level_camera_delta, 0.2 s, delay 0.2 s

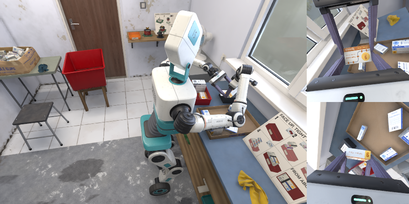R 589 709 898, 16 90 40, -77 37 -52, 93. L 592 738 913, 63 45 -63, -78 37 -51, 93. Base. Camera 955, 1 68 73, 100 -1 0

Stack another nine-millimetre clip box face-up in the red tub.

R500500501500500500519 L499500500500500500490
